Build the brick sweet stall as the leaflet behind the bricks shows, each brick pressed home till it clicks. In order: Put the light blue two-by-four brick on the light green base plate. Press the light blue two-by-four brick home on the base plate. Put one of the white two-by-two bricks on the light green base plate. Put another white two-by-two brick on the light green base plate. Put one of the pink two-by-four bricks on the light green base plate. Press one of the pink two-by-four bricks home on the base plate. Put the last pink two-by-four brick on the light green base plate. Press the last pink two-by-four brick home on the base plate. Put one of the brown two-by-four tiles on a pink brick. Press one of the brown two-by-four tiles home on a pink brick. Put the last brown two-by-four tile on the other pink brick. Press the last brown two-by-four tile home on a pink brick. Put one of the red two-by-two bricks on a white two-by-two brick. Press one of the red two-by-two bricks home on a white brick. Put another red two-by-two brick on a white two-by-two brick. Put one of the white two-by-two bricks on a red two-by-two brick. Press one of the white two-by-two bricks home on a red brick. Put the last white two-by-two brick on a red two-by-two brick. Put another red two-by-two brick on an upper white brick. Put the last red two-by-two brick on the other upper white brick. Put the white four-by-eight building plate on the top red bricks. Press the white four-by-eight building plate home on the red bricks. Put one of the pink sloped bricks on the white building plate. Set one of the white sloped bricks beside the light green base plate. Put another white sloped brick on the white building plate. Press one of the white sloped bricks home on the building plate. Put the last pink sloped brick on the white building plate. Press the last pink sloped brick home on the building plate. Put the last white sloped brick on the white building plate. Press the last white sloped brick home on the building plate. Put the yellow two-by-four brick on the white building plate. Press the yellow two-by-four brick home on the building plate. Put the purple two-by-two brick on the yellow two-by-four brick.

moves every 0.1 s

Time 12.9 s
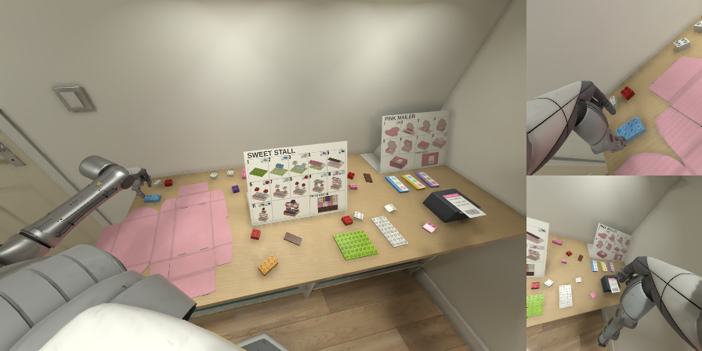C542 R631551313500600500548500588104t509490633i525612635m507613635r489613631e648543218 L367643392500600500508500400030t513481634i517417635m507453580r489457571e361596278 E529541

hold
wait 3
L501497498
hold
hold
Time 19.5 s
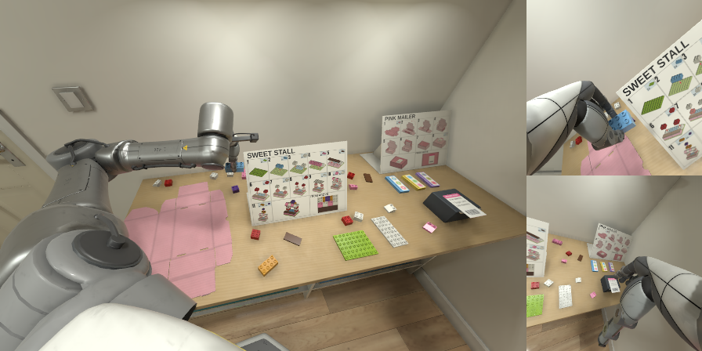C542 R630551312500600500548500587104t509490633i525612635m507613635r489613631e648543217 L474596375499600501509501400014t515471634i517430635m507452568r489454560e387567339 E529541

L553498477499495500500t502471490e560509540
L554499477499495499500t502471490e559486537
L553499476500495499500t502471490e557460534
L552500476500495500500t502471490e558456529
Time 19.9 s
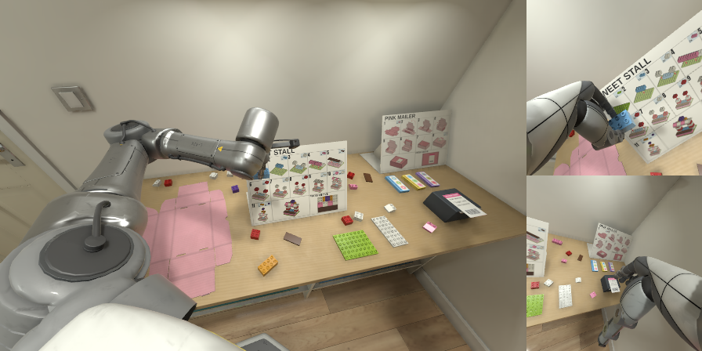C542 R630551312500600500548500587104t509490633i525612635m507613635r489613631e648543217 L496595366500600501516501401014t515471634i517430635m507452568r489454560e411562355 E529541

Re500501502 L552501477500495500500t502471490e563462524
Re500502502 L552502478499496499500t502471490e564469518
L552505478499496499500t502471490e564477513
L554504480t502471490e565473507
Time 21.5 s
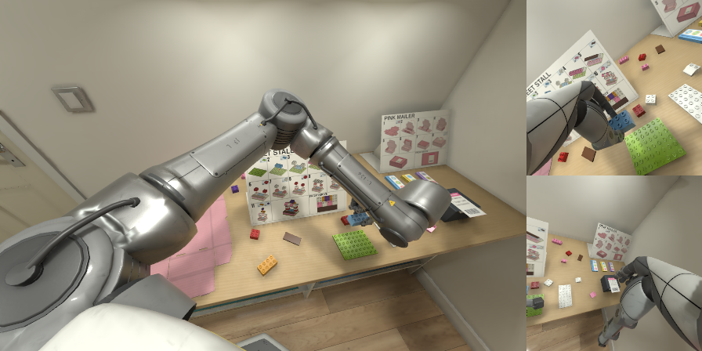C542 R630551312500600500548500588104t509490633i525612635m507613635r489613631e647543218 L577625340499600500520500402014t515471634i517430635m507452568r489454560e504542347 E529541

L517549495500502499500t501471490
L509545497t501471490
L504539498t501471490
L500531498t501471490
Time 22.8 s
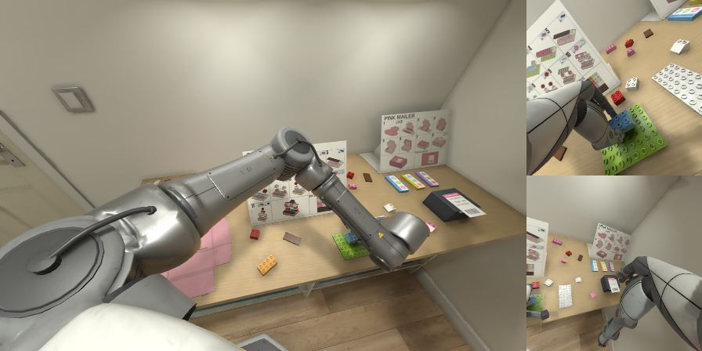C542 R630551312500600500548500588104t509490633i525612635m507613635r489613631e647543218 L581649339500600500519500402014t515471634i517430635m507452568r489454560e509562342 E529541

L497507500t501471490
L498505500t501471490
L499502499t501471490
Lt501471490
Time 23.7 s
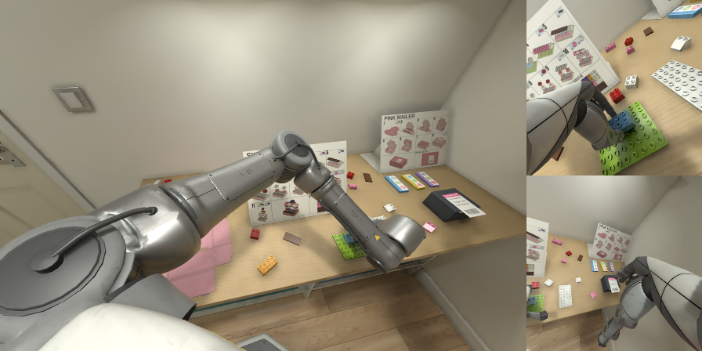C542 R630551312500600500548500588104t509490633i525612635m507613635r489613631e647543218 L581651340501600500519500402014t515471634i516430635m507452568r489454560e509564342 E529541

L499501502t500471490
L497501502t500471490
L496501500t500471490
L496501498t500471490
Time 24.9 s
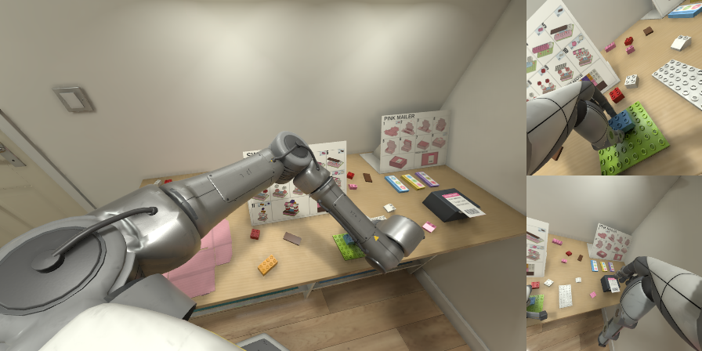C542 R630551313500600500548500588104t509490633i525612635m507613635r489613631e647543218 L581652340501600500519500402014t515471634i517430635m507452568r489454560e509565342 E529541

Lt500471490
Lt503471490
L499503500t503471490
L499500500t503471490
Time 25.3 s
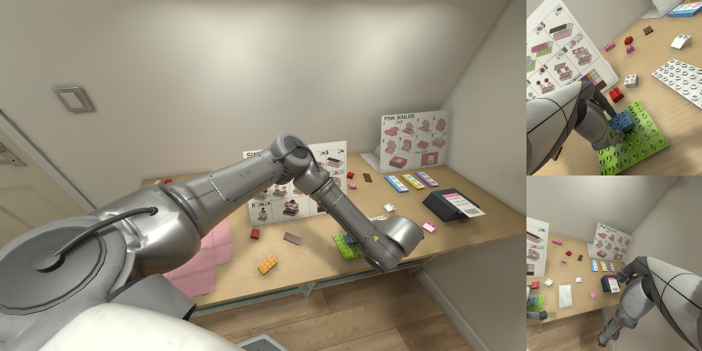C542 R630551313500600500548500588104t509490633i525612635m507613635r489613631e647543218 L581653340501600500519500402014t515471634i517430635m507452568r489454560e509565342 E529541

L499499500t503471490
Lt503471490
Lt503471490
Lt503471490
Lt503471490
Lt503471490
L498500500t502478493i503522492
Lt501492498i501508498
Lt500501500i500499500
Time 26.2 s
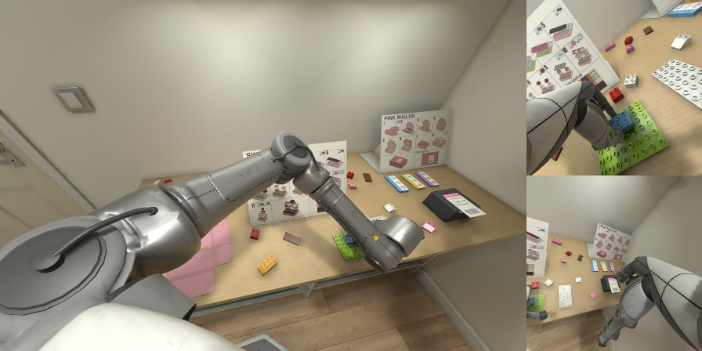C542 R630551312500600500548500588104t509490633i525612635m507613635r489613631e647543218 L580652340501600500519500402015t515472634i516430635m507452568r489454560e508565342 E529541

hold
Li500499500
Lt500501500
Lt500502500i501498500
Lt499504500i500496500
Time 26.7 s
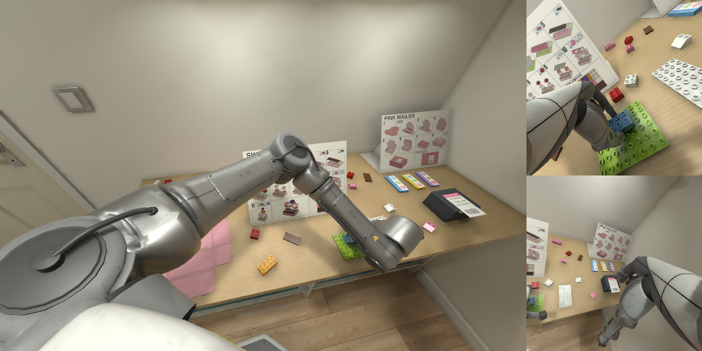C542 R630551312500600500548500588104t509490633i525612635m507613635r489613631e647543218 L580653340501600500519500402019t514474634i517427635m507452568r489454560e508565342 E529541

Li500496500
Lt500501500m500501504r500501503
L499498500m500501507r500501506
L499493500t500499500m500502508r500501506e501494500
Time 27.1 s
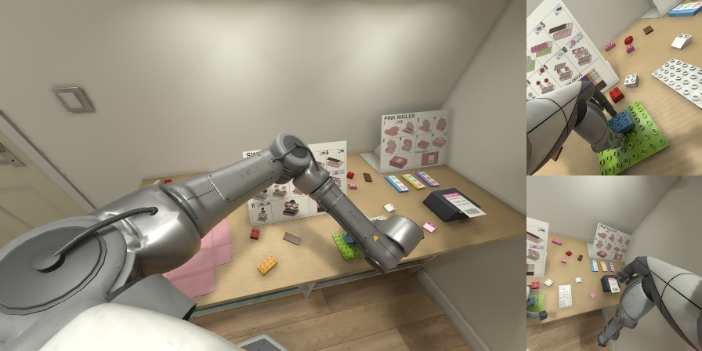C542 R630551312500600500548500588104t509490633i525612635m507613635r489613631e647543218 L580652340501600500519500402022t514476634i516423635m507453573r489455564e508565342 E529541

L499487500t500499500m500500507r500501506e501490501
L499483500m500500505r500501505
L500484500r500502504
L499490500m500500502
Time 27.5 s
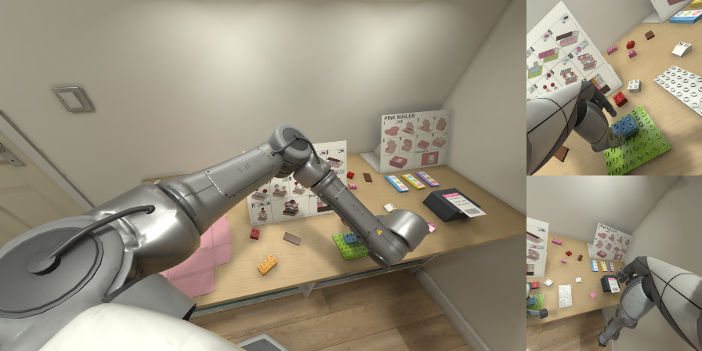C542 R630551312500600500548500588104t509490633i525612635m507613635r489613631e647543218 L580646340501600500519500402021t514476634i516423636m507453579r489456570e508561343 E529541

hold
Lr500500501
Lt500499500i500502500
Lt501496500i500505500
Li500505500
Lt501496500i500505500
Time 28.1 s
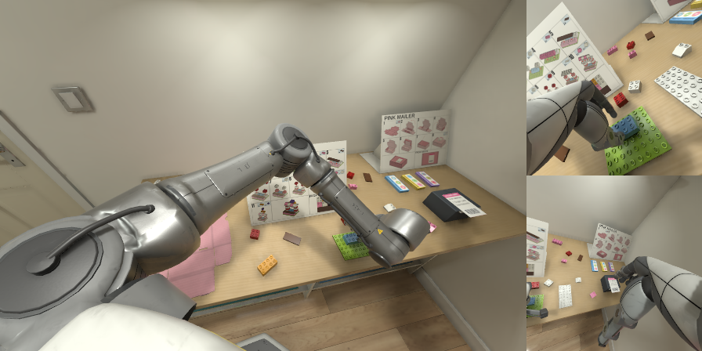C542 R630551312500600500548500588104t509490633i525612635m507613635r489613631e647543218 L580646340501600500519500402016t515473634i517427636m507453580r489457572e508560343 E529541

Lt501497500i500505500
Lt501497500i500505500
Lt500497500i500506500
Lt500497501i500506500
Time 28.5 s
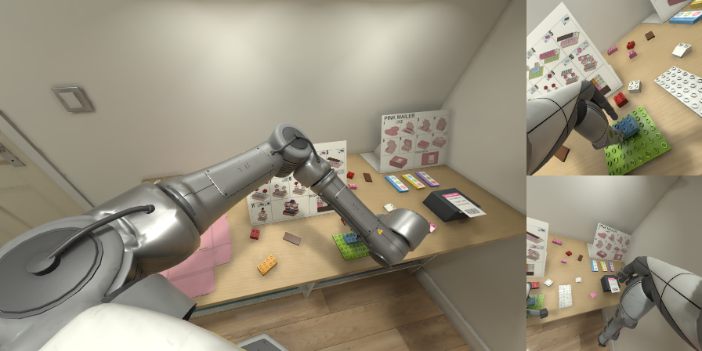C542 R630551312500600500548500588104t509490633i525612635m507613635r489613631e647543218 L580646340501600500519500402011t515470634i517431636m507453580r489457572e508560343 E529541

Lt500497501i500506500
Lt501496500i501506500
Lt501494500i501506500
Lt501494500i501506500
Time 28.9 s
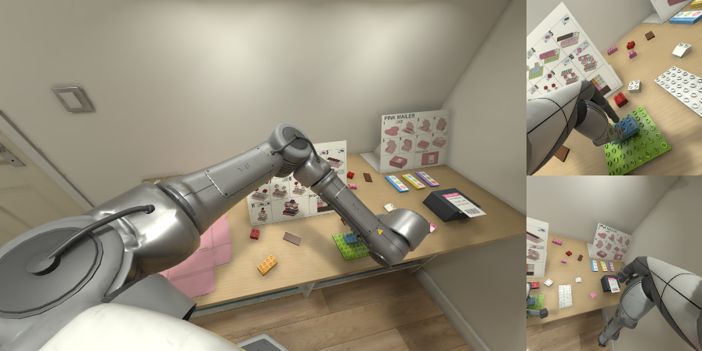C542 R630551312500600500548500588104t509490633i525612635m507613635r489613631e647543218 L580646340501600500519500402002t516465634i517439636m507453580r489457572e508560343 E529541

Lt501495500i501506500
Lt501495500
Lt501494500
L499502500
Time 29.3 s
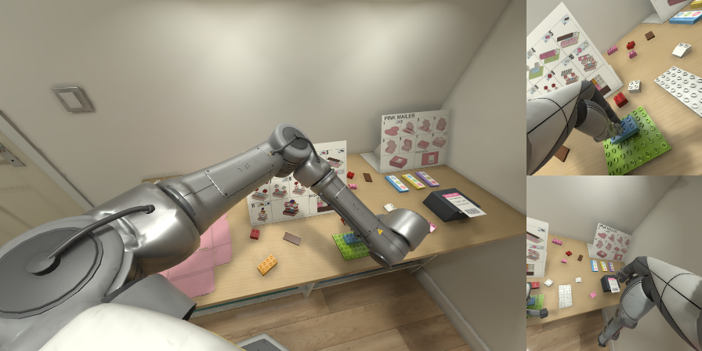C542 R630551312500600500548500588104t509490633i525612635m507613635r489613631e647543218 L580646340501600500519500402000t517459635i519446635m507453580r489457572e508560343 E529541

L499506499t500496499i500502500
L498512499m500500499r500500499
L497515498t500495498i500504499r500500498
L496519499t501491497i501510497m500500497r500500497
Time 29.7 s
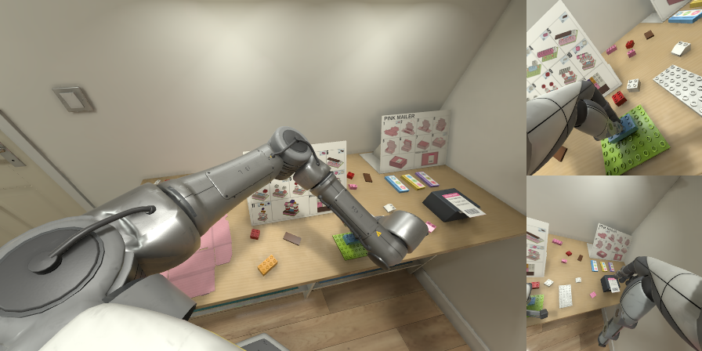C542 R630550313500600500548500588104t509490633i525612635m507613635r489613631e647543218 L581648340502600500518500402000t517457634i518444636m507453579r489457571e509562343 E529541

L496523499t502480492i504521491m500500497r500500497
L496524499t503471486i506530484m500500496r500500497
Lt503471487m500500497r500500497
Lt503472487i506529485m500500497r500500497
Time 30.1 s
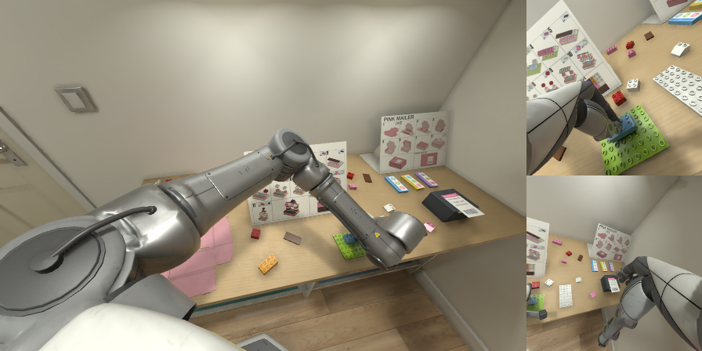C541 R631551313500600500548500587104t509490633i525612635m507613635r489613631e648544220 L582649341503600501518500402000t518456634i518446635m507453575r489457567e509563344 E529541

L496521500t503472487m500500497r500499497
L497511501t503472487m500500497r500499497e503502497
L499500502t503472487m500500497r500499497e503495498
L499498502t503472487m500500497r500499497
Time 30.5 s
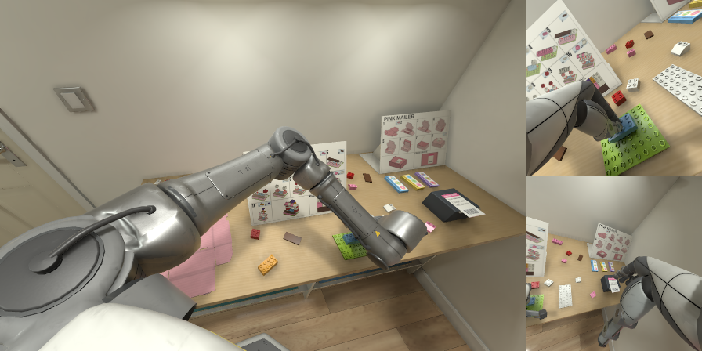C542 R630551313500600500548500588104t509490633i525612635m507613635r489613631e647544219 L581648340502600500518499402000t517456634i518446635m507453571r489456563e508562343 E529541

Lt503472487m500499497
Lt503472487r500499498
Lt503472487r500498499
Lt503472487m500499499
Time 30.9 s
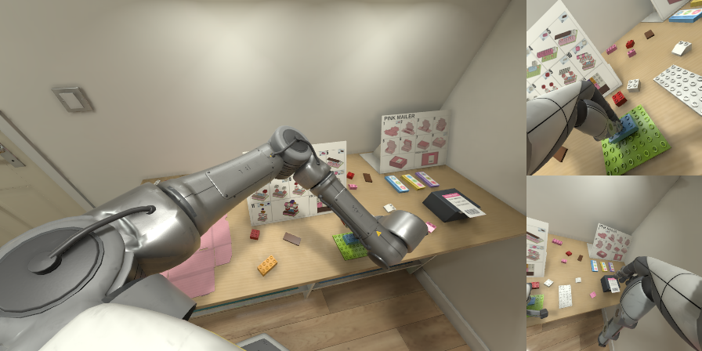C542 R630551312500600500548500588104t509490633i525612635m507613635r489613631e647543218 L581648340501600500519500402000t518456634i518446635m507452568r489454560e508561343 E529541

Lt503472487
L498500500t503472487
L497500500t503472487
Lt503472487
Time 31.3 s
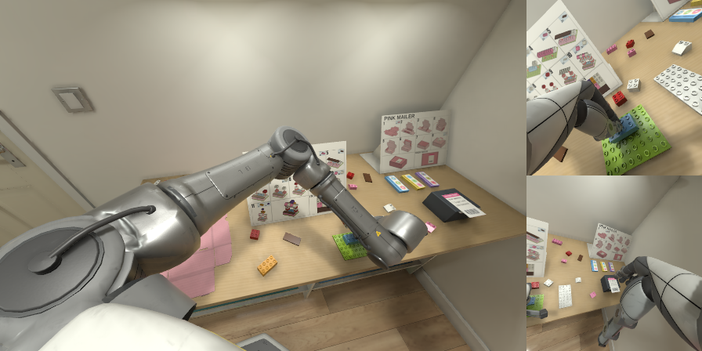C542 R630551312500600500548500588104t509490633i525612635m507613635r489613631e647543218 L580648340501600500519500402000t518456634i518446635m507451568r489453560e508562343 E529541

Lt503472487
Lt504480491i504521490m500499498r500499498
Lt502489495i502512495m500499497
Lt501498499i501502499r500499498
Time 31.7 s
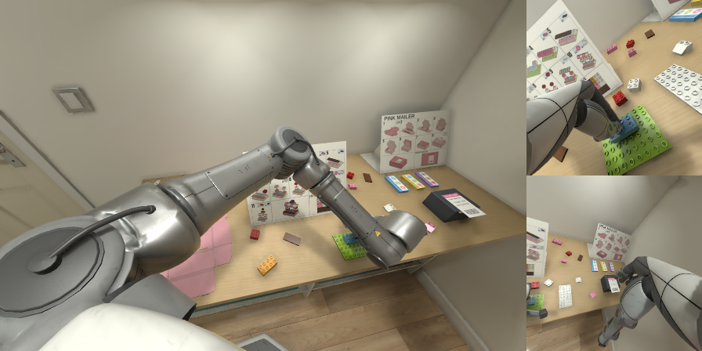C542 R630551312500600500548500588104t509490633i525612635m507613635r489613631e647543218 L580649340501600500519500402000t517457634i518446635m507450566r489452559e508562343 E529541

Lt500499499i501501500m500501501r500501501
L499494500m500502505r500502503
L499486500m500502506r500502505
L499474500t500501500i500499500m500501505
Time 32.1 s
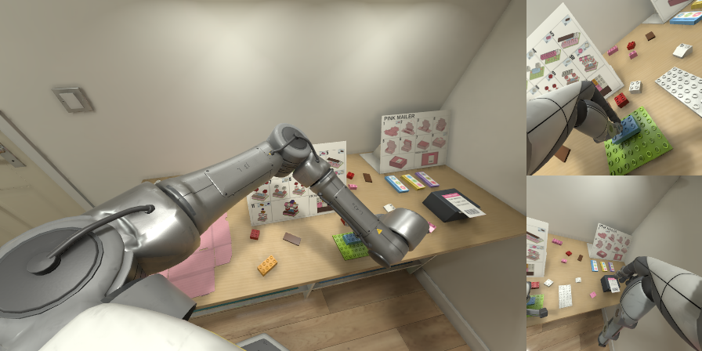C542 R630551312500600500548500588104t509490633i525612635m507613635r489613631e647543218 L580645340501600500519500402000t517458634i519445636m507452570r489455562e508560343 E529541

L499463499t498511500i498486502m500501506r500501505
L499453501500499500500t497522500i498475501m500500507r500502507e498470504
L499447502500497500500t496523500i497472501m500500507r500502507e497466504
L497448507500493499500t497516500i498479499m500500505r500501505e496471503
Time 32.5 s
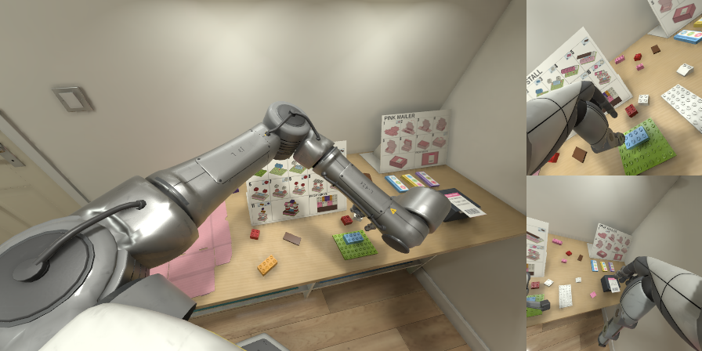C542 R630551312500600500548500588104t509490633i525612635m507613635r489613631e647544218 L580626341501600500521500402026t514479634i517421637m507453578r489457570e506549345 E529541

L494456513500488499500t499506500i499491498e496477502
L481470517500485499500e488484507
L463482518500485499500e475489515
L449488517501487499500e465482519
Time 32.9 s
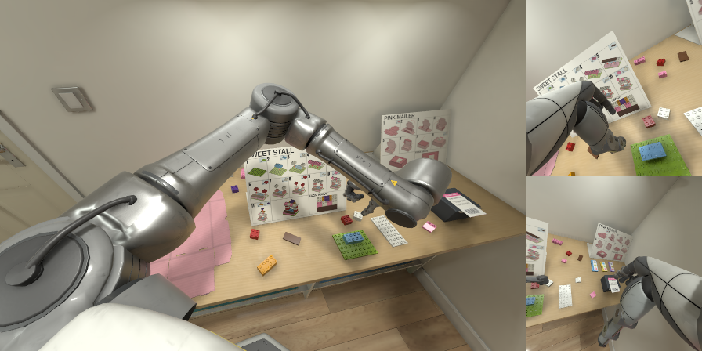C542 R630551312500600500548500588104t509490633i525612635m507613635r489613631e646543218 L570614348504600501540499408031t513482634i516416636m507453580r489457571e499540349 E529541

L442492515501489499500e461477518
L441493513500491500500t500499500i500501500e458480517
L441494513500492501500e456487516
L442495513500492501500e456492514
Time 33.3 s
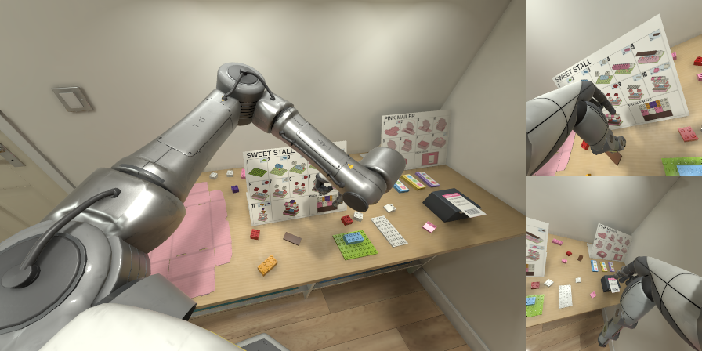C542 R630551312500600500548500588104t509490633i525612635m507613635r489613631e647543218 L547611354505600503551500414030t513482634i516417636m507453580r489457571e482532357 E529541

L442495512500492500500
L441495512500492500500
L440495512500492501500
L441496512500493501500
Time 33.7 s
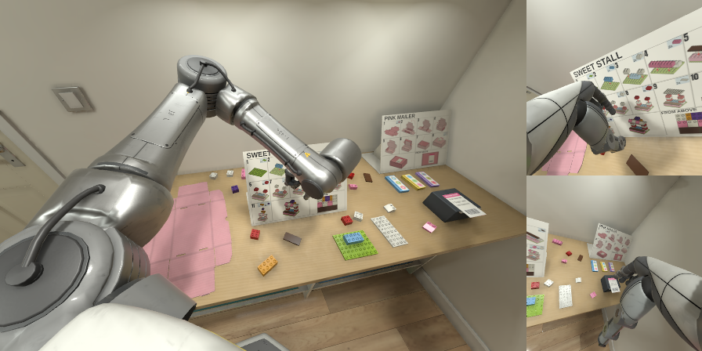C542 R630551312500600500548500588104t509490633i525612635m507613635r489613631e647543217 L524609359505600503561500420030t513481634i516417636m507453580r489457571e461529361 E529541

L441496512500493500500e447493501
L442497513500493500500
L442497514500493500500
L442499516500492501500
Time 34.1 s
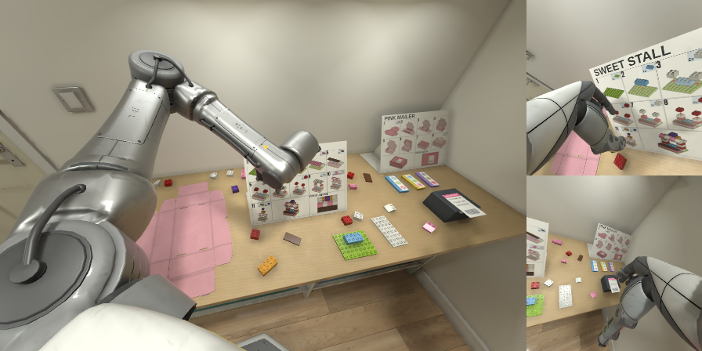C542 R630551312500600500548500588104t509490633i525612635m507613635r489613631e647543217 L501608364506600504568499427030t513481634i516417636m507453580r489457571e438527360 E529541

L443499518501492501500
L445501519501492500500e450498486
L446502520500492500500
L447503523500492500500
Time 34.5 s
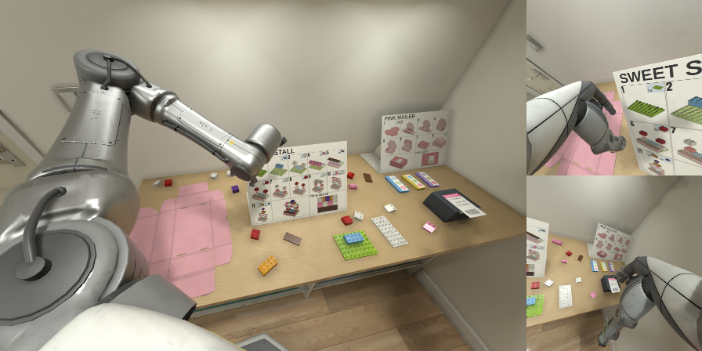C542 R630551312500600500548500588104t509490633i525612635m507613635r489613631e647543217 L478609373505600504576499435030t513481634i516417636m507453580r489457571e416526355 E529541

L448505526501492500500
L451508529501492500500
L453510532501492500500
L457513534501492500500
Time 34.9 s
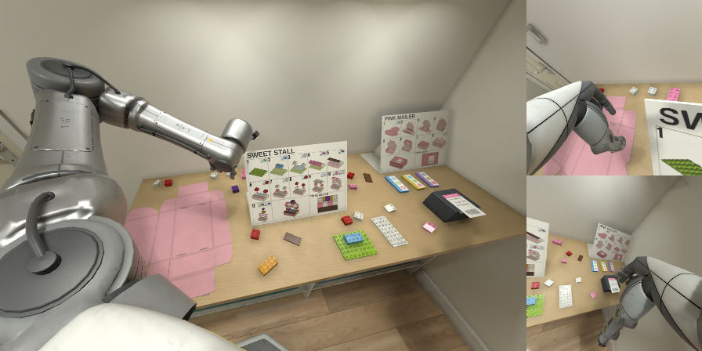C542 R630551312500600500548500588104t509490633i525612635m507613635r489613631e648543217 L459612386505600506583499444030t513481634i516417636m507453580r489457571e400528347 E529541

L460516537501491500500
L465518540502491500500
L470521543502492500500
L474524545502492500500
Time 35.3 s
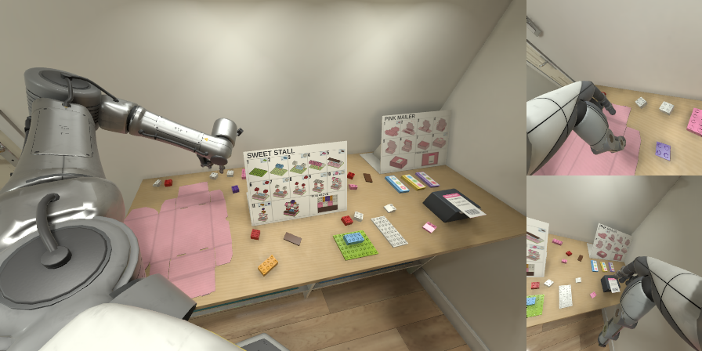C542 R630551312500600500548500588104t509490633i525612635m507613635r489613631e648543217 L445621403504600507589499454030t513481634i516417636m507453580r489457571e396532345 E529541

L476525545502492500500e515515513
L478526543502492500500e518515514
L479527541502493500500e520518515
L482527536501494500500
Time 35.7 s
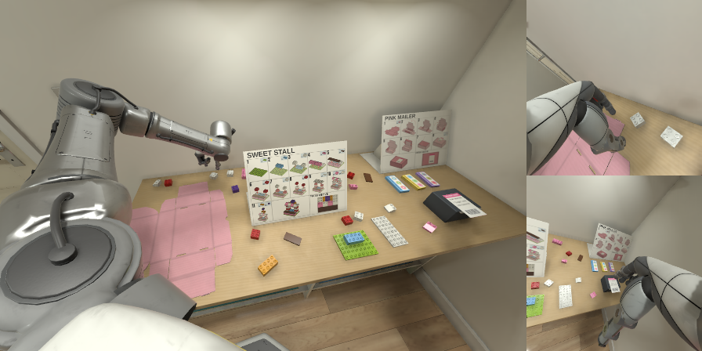C542 R630551312500600500548500588104t509490633i525612635m507613635r489613631e648543217 L435632421503600508594500465030t513481634i516417636m507453580r489457571e401538350 E529541

L486526529501495500500
L491524521502496500500
L495521512
L499514505
